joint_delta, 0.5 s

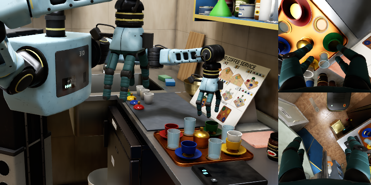R joints 149 52 -123 99 125 -102 -50, 423 -266 334, 0 0 -100, 0 100 0, 112, tips 19 -66 131, 19 66 131, -19 66 131, -19 -66 131. L joints 69 58 -60 92 -102 101 108, 509 328 116, 1 0 -100, 21 98 1, 59, tips 18 38 131, 19 -38 131, -19 -38 131, -19 38 131. Torso joints 734. Base. Camera 710 -939 526, -35 90 -27, 93 37 3

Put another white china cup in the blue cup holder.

R499499500499499500500500t500500500i500500500m500500500r500500500 L398811529686613401404501t500500500i500499500m500499500r500501500 B500500500
